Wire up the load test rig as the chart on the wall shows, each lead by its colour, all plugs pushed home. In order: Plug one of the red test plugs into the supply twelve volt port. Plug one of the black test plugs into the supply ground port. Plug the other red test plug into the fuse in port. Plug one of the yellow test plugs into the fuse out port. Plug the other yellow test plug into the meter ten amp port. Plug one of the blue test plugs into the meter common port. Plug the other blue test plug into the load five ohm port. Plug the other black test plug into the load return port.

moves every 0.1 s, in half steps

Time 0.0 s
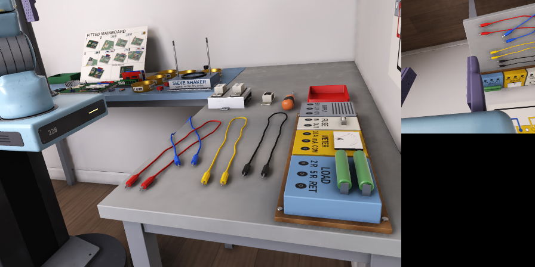C521 R431496386500600501534499594072e386418448

hold
B505500500
B518500500
B532500500
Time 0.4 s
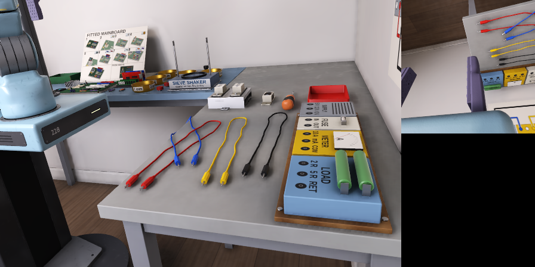C521 R435495385500600500534499594072e389418447

B539500500
B535500500
B523500500
hold
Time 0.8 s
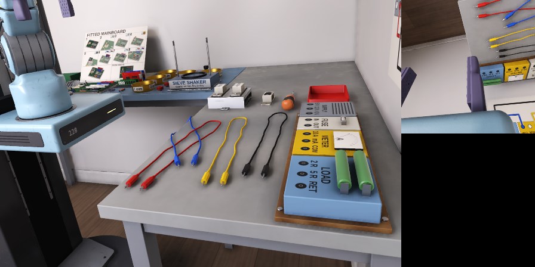C521 R448496380500600501534499594072e402418442

hold
hold
hold
hold
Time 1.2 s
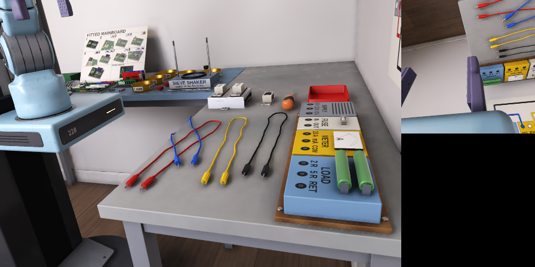C521 R447496380500600501534499594072e402418442

hold
R503516503497486506460
R506534506494472514460
R510542507493468515460
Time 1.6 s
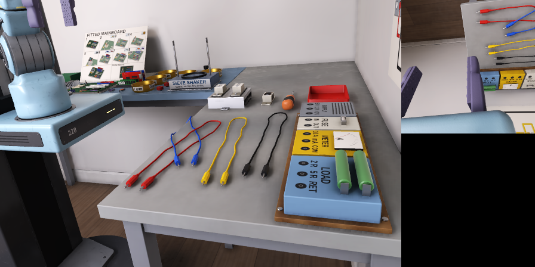C521 R448500381494600497521504598057e404418441

R510542507493468515460
R508540506493468515468
R508540506493470515500
R508540509493470515500
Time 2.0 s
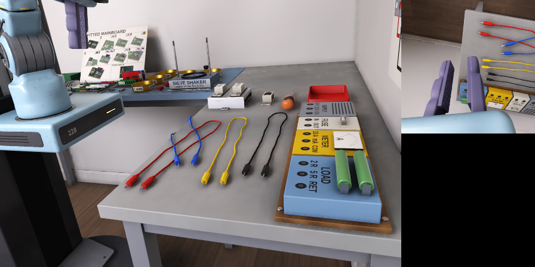C521 R450509382484598490496510599019e409420440

R510542507493468515500
R510542507493468515500
R510542507493468515500
R510542507493468515500
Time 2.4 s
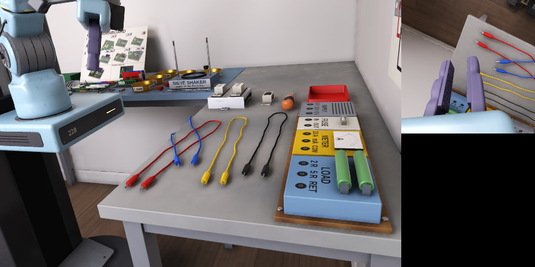C521 R452518384476595480471513595019e414423439

R510542507493468515500
R511546506493468515500
R513546507493468515500
R513546507493470515500
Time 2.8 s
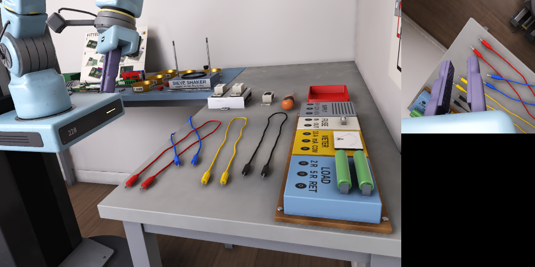C521 R455529385472590468447513584019e422426439

R513546507493470515500
R514548509493468515500
R513552510493468515500
R515556510493468515500
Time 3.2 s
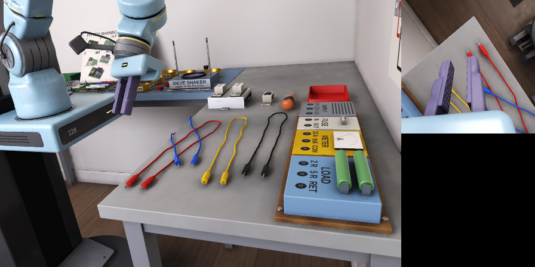C521 R457540387470585456427509568019e431431439

R518558510493470515500
R520562511493468515500
R517564511493468515500
R514572509494470514500
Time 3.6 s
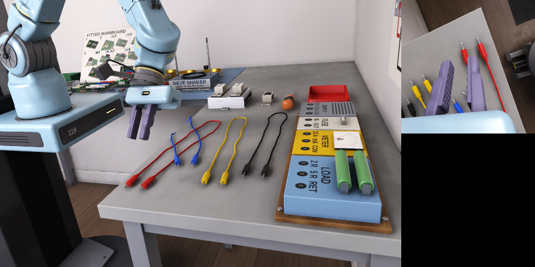C521 R461553389472579445413503549019e444440442

R511574506496474513500
R506546503497486506500
R500514503499494501500
hold
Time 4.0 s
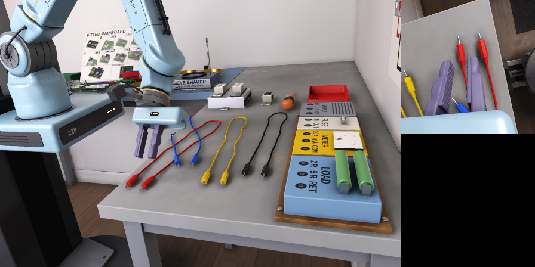C521 R462562390474577441408500540019e452448443

hold
R503522489500502500500
R503542480e519536476
R503544480500502500500
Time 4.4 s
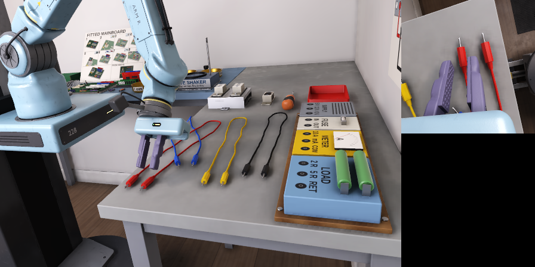C521 R463567387473577442409499541019e454452441

R500536486
R500530492
R500524492
hold
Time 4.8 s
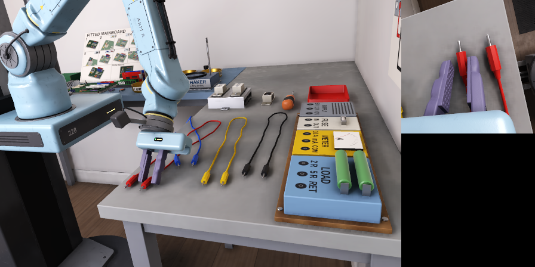C521 R463573385473577441409500541019e457458438

R500504500
hold
hold
R500504500500500500481
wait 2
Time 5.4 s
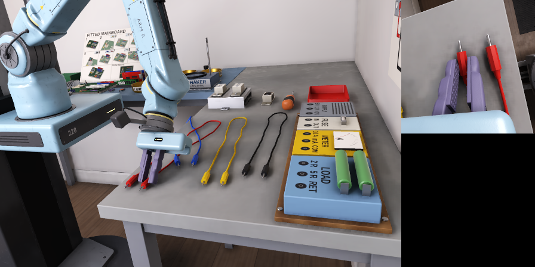C521 R463573385473576441409500541011e458458438

hold
hold
hold
R507486499504502496500
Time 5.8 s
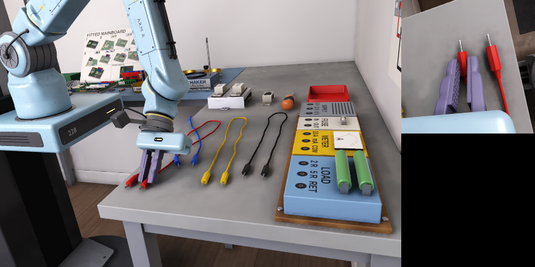C521 R463573385473576441409500541010e458458438

R520456497509506489500
R542444495513510485500
R572458496517512480500
R596478498519514476500
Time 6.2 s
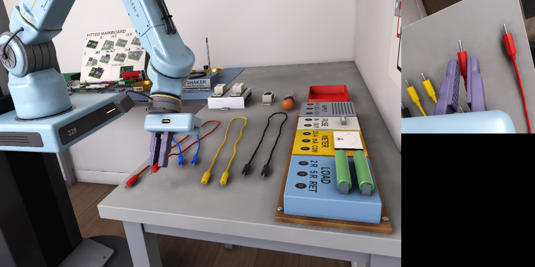C521 R472564385479584450412506547010e450451434

R607488501520514475500
R605494512520516475500
R593494526520516472500
R577492539520516472500
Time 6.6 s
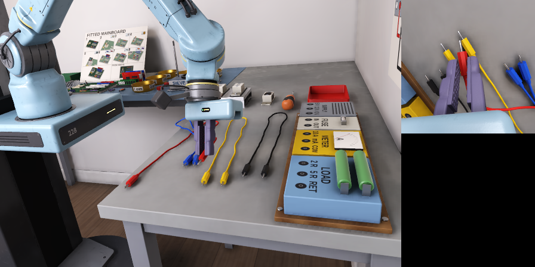C521 R494562388491593465420514559010e448454427

R565490549521516470500
R556490560523516472500
R549488567523516472500
R546486567523516472500
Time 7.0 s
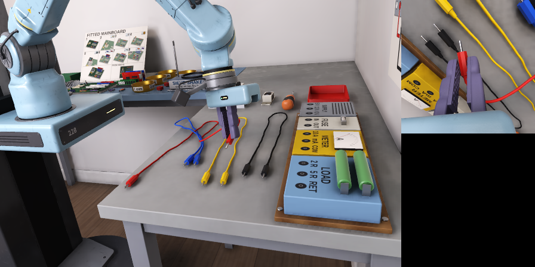C521 R507560400508598481432519571010e446453425

R546486567523516472500
R550488565521516473500
R552488564521516473500
R555486564521516470500
